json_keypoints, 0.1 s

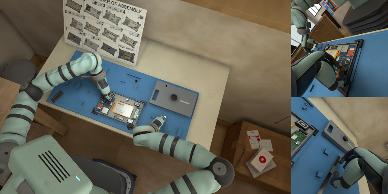R 445 -203 31, 2 -9 -100, 94 -33 5, 14, tips 14 21 91, 15 59 92, 6 36 62. L 501 87 20, -1 0 -100, 52 85 0, 1, tips 14 -29 90, 15 -49 92, 5 -36 57. Base. Camera 197 -206 996, 35 10 -93, 36 -93 3
{"right": {"points": [442.9, -191.9, 150.8, 429.3, -197.3, 30.5, 461.5, -208.6, 32.2], "thumb": [14.3, 20.7, 90.6], "index": [14.6, 58.5, 91.7], "middle": [5.5, 36.4, 62.2]}, "left": {"points": [501.9, 86.9, 139.6, 506.0, 96.2, 19.5, 495.1, 78.5, 19.6], "thumb": [14.5, -29.3, 90.0], "index": [15.2, -49.0, 91.6], "middle": [5.2, -36.4, 56.9]}, "base": [0.0, 0.0, 0.000]}

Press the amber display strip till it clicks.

{"right": {"points": [442.7, -192.0, 150.8, 429.2, -197.3, 30.5, 461.5, -208.7, 32.2], "thumb": [14.4, 20.6, 90.6], "index": [14.6, 58.6, 91.6], "middle": [5.5, 36.4, 61.7]}, "left": {"points": [501.9, 87.2, 140.1, 505.4, 96.2, 20.0, 495.3, 78.9, 20.1], "thumb": [14.7, -31.4, 89.0], "index": [16.0, -46.8, 90.1], "middle": [5.2, -36.5, 57.1]}, "base": [0.2, 0.0, 0.000]}
